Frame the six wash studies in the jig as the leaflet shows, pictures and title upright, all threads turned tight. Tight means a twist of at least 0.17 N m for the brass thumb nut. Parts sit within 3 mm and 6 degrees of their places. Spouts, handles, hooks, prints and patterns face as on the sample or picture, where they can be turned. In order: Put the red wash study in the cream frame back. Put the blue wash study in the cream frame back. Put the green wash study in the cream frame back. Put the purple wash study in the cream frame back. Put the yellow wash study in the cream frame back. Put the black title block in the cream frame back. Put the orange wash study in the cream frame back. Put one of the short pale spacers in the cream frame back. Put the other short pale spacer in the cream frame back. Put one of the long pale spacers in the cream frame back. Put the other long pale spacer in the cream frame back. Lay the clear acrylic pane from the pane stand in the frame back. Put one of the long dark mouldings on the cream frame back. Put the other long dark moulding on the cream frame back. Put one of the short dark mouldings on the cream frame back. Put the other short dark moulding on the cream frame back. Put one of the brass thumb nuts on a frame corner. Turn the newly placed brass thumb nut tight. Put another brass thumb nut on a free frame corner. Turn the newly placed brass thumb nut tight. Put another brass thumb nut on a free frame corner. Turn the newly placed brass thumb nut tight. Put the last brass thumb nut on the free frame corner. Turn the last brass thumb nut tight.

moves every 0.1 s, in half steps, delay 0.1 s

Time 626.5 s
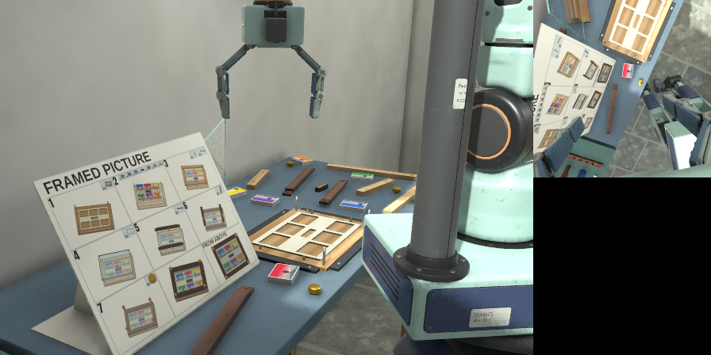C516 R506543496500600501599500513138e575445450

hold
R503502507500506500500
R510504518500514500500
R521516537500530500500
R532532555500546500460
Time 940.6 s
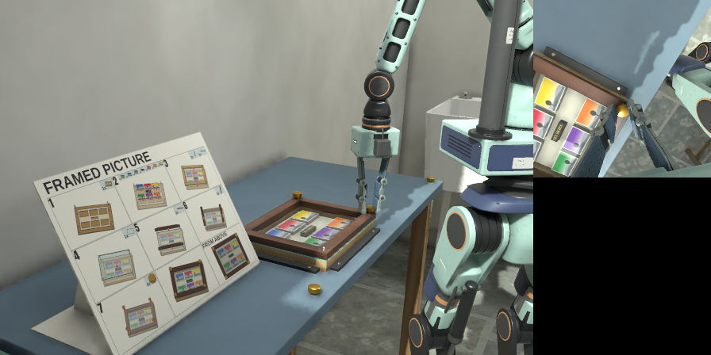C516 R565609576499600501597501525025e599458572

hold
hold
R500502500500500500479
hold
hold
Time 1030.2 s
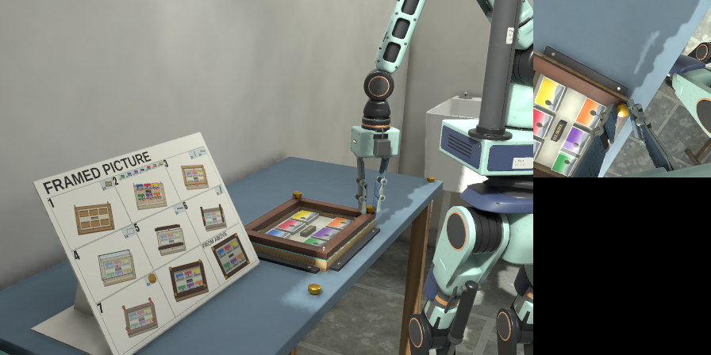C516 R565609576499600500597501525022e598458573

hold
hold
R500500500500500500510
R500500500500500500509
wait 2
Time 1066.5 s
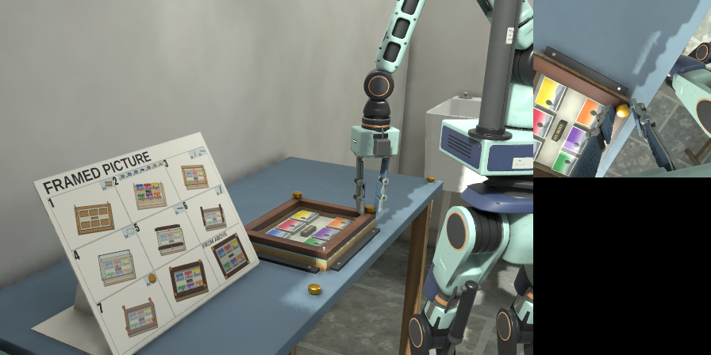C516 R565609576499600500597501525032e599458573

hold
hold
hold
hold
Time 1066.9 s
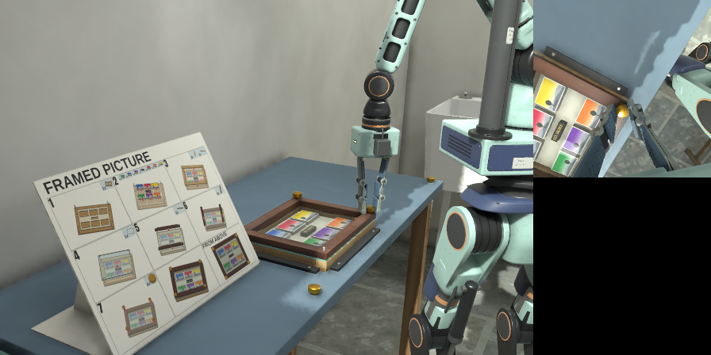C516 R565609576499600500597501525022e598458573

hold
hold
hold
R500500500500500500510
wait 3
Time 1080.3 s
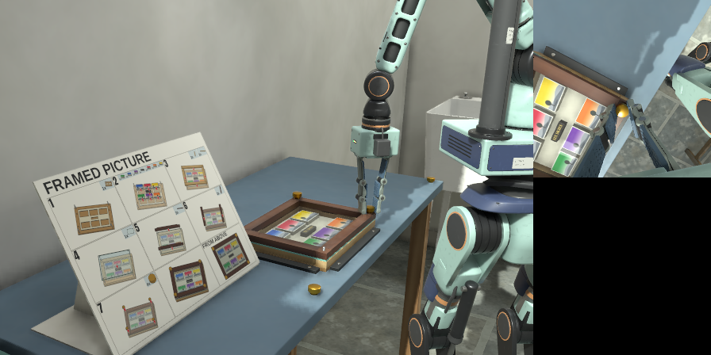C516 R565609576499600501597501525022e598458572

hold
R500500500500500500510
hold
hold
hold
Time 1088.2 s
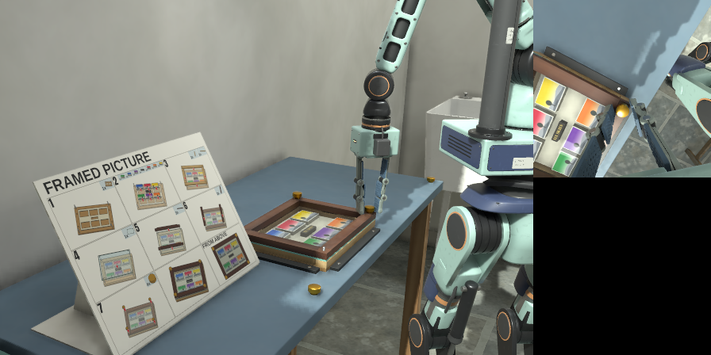C516 R565609576499600500597501525031e598458573

hold
hold
hold
hold
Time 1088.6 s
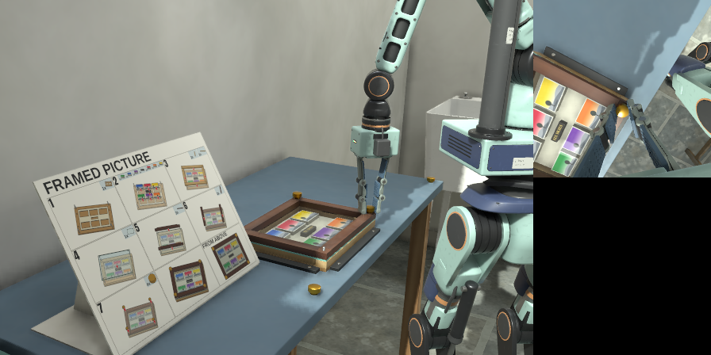C516 R565609576499600500597501525022e598458573

hold
hold
R500500500500500500510
hold
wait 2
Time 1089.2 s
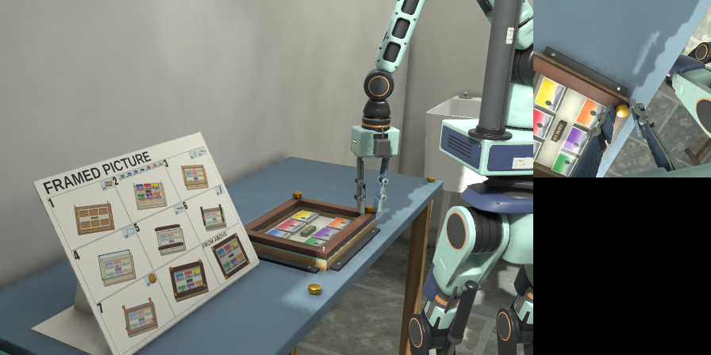C516 R565609576499600501597501525032e599458573

R500502500500500500479
hold
hold
hold
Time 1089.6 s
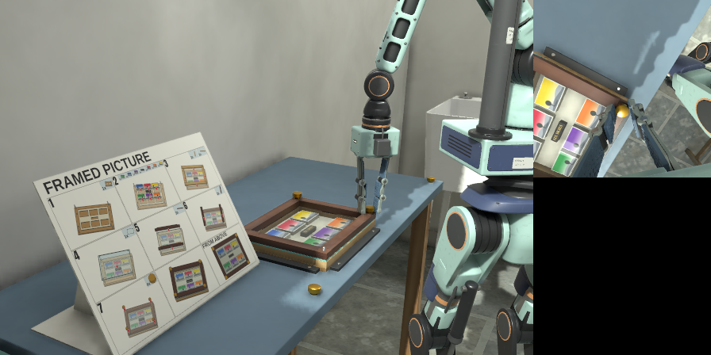C516 R565609576499600501597501525023e598458573

hold
hold
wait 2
R500500500500500500510
hold
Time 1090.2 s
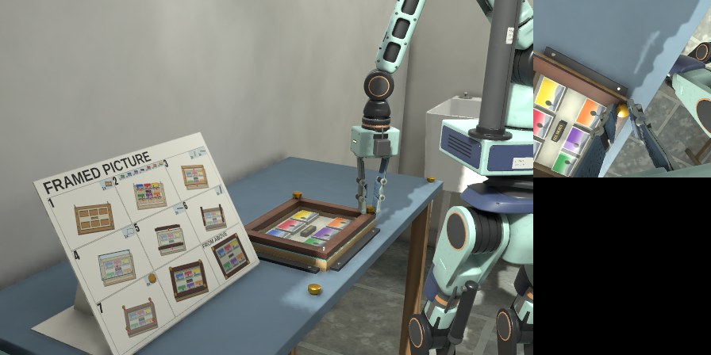C516 R565609576499600501597501525022e598458573

hold
hold
R500502500500500500479
hold
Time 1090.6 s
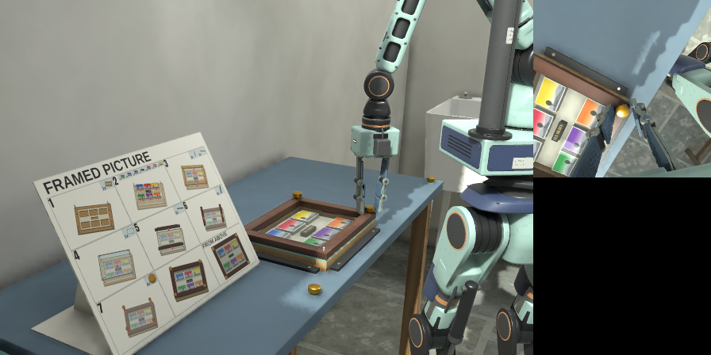C516 R565609576499600500597501525032e599458573

hold
hold
hold
hold
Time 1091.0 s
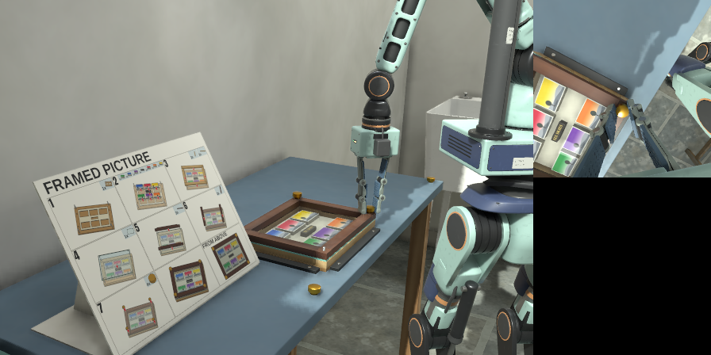C516 R565609576499600500597501525022e598458573

hold
hold
R500500500500500500510
hold
hold
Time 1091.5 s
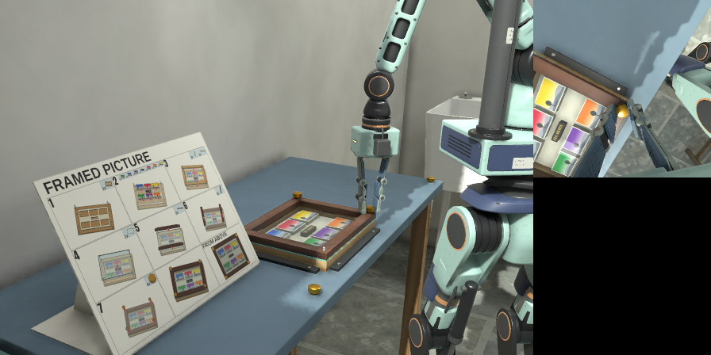C516 R564609576499600500597501525030e599458573

hold
R500502500500500500479
hold
hold
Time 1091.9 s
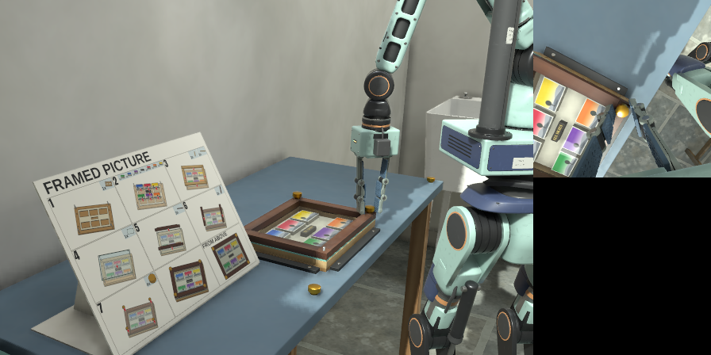C516 R565609576499600501597501525023e598458573

hold
hold
hold
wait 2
R500500500500500500510
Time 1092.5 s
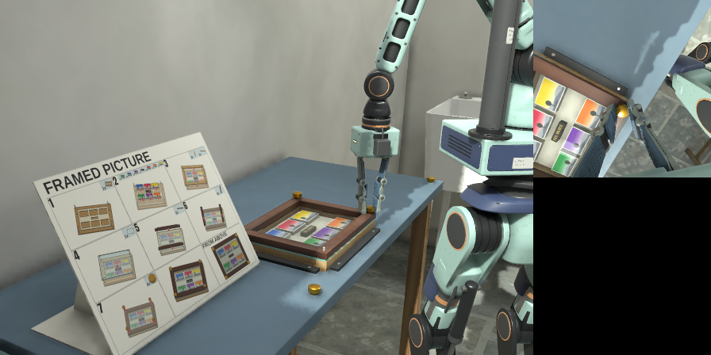C516 R565609576499600501597501525022e598458573

hold
hold
hold
R500502500500500500480
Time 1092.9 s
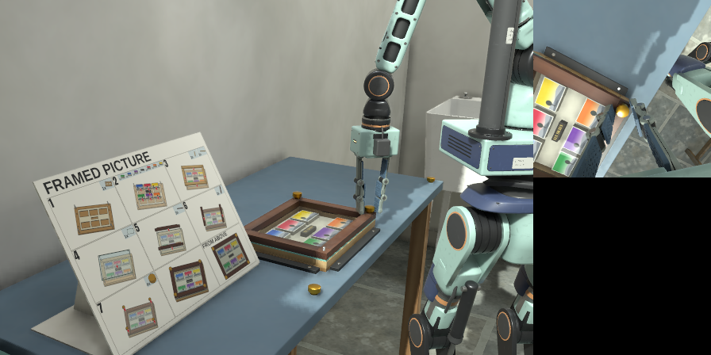C516 R565609576499600500597501525032e598458573

hold
hold
hold
hold
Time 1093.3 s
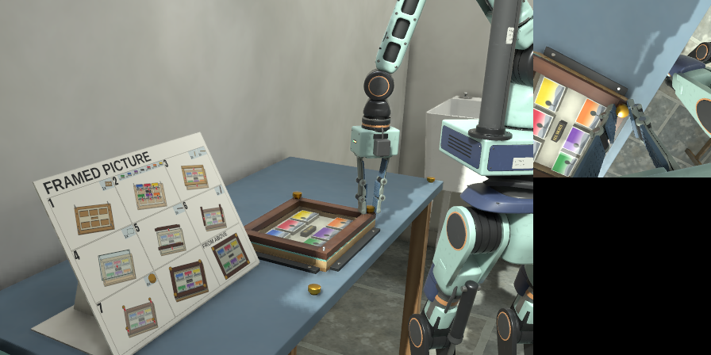C516 R565609576499600501597501525022e598458573

hold
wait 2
R500500500500500500510
hold
hold
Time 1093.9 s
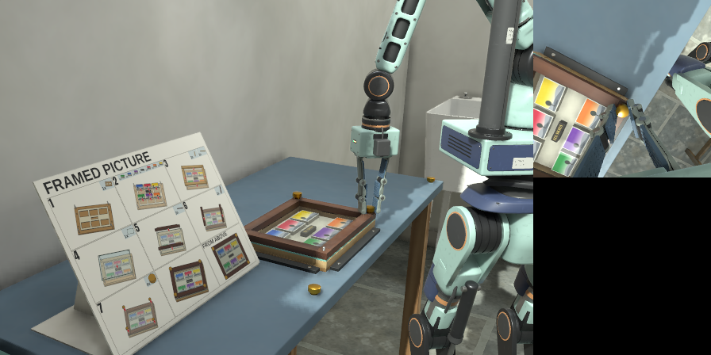C516 R565609576499600500597501525031e598458573

hold
R500502500500500500479
hold
hold
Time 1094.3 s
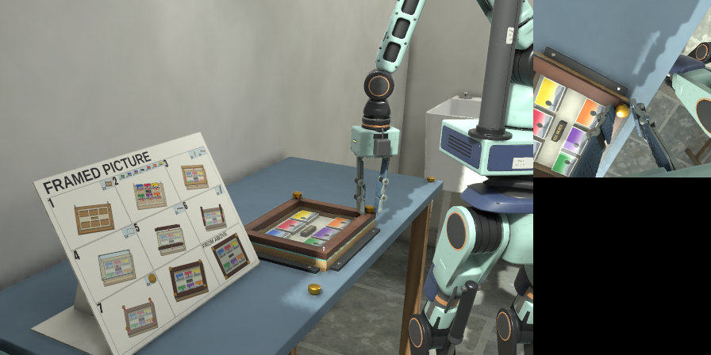C516 R565609576499600501597501525023e598458573

hold
hold
hold
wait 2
R500500500500500500510
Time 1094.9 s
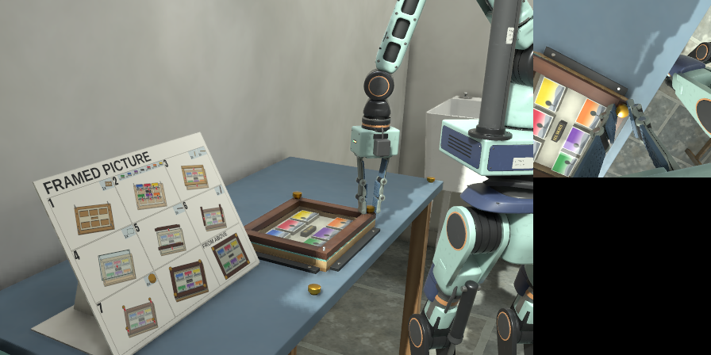C516 R565609576499600501597501525022e598458573

hold
hold
hold
R500502500500500500480
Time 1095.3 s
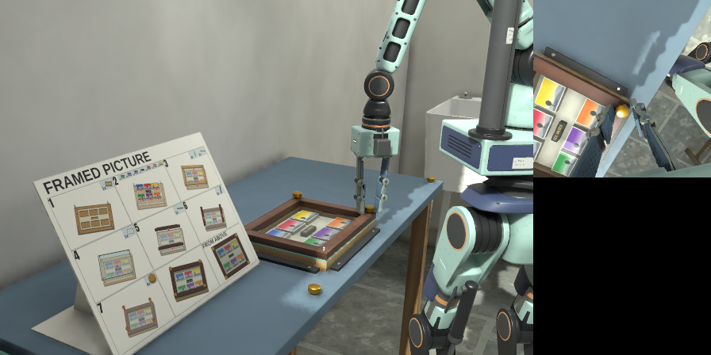C516 R565609576499600501597501525032e599458573

hold
hold
hold
hold
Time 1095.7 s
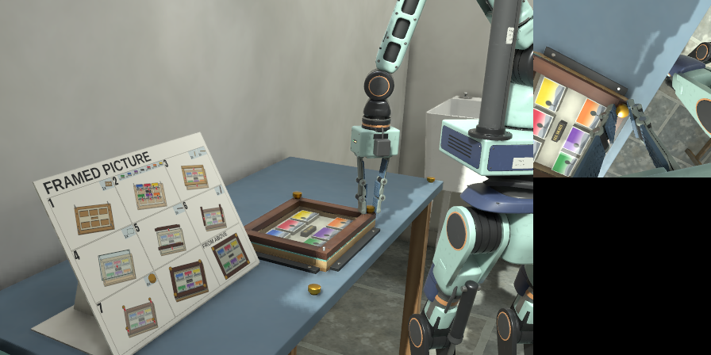C516 R565609576499600501597501525022e598458573

hold
hold
hold
R500500498500500500510
hold
